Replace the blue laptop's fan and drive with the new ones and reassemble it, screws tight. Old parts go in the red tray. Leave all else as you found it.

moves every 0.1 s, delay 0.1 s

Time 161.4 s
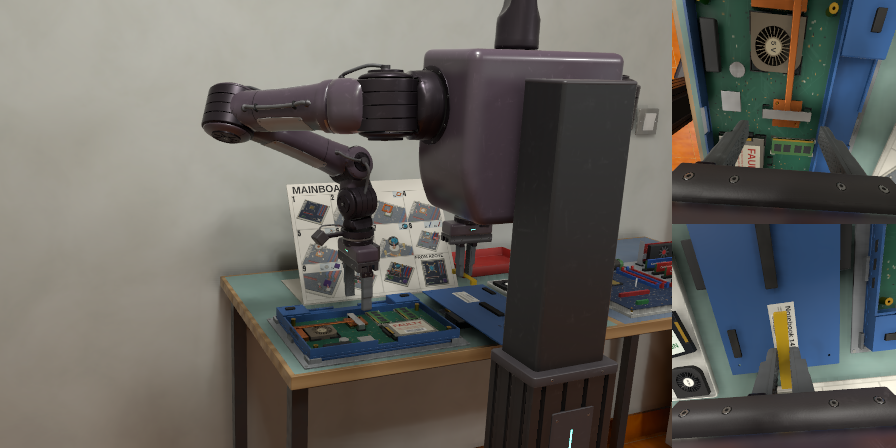C514 R581625639500600500406500467013e641516637 L515627590502600501463500593080e454526554

R531500540500501500500 L499506500
R530502539 L500502499
R526509533501501500500
R520517525
R512524514e495517503
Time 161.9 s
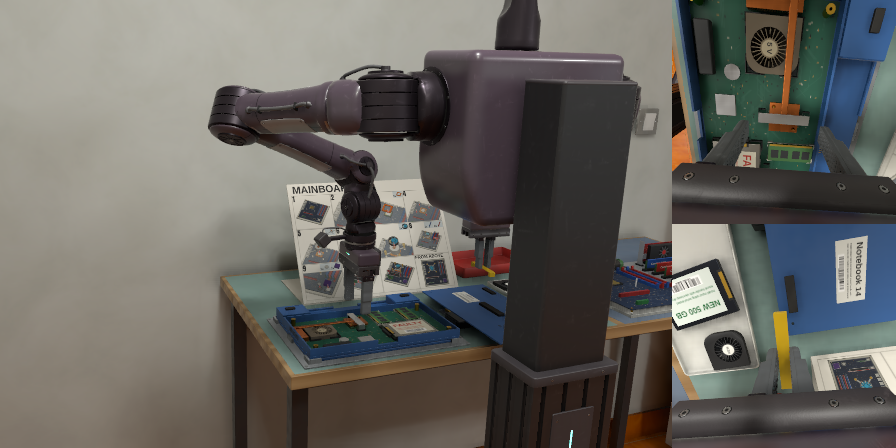C514 R596628660500600500405500469013e651516634 L514629590500600500463500593080e457527558

R505528506e491521504
R502525501500500500500e491517503
R500519499e491513503
R499511498e495509501
R500505498500500500515e496505501
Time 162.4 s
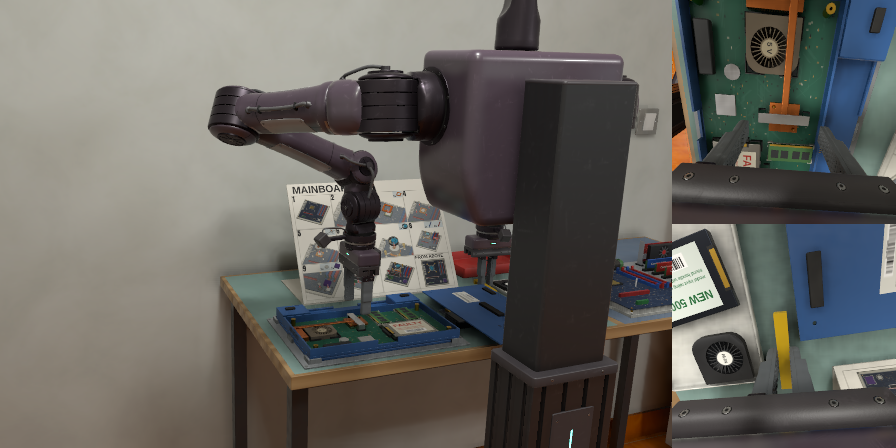C514 R598641663500600500405500469013e649524634 L514629590500600500463500593080e457527558

R500501499
hold
hold
hold
hold
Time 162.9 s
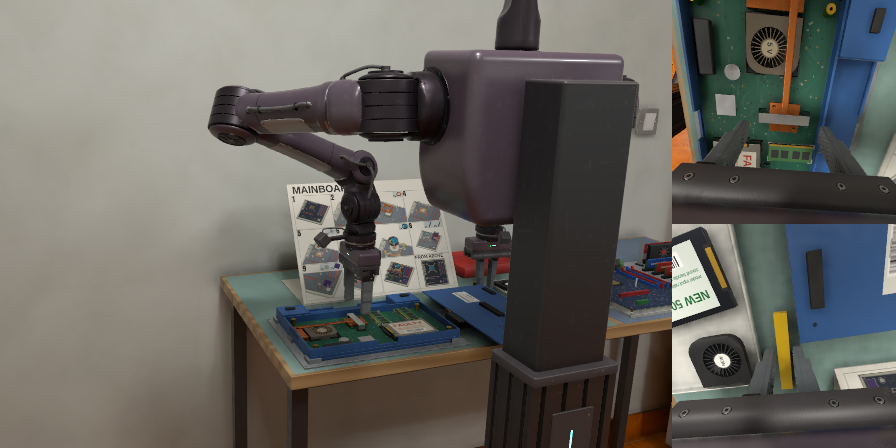C514 R598642663500600500405500469027e648525635 L514629590500600500463500593080e457527558

hold
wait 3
R500498498 L499500499
hold
R499499498
hold
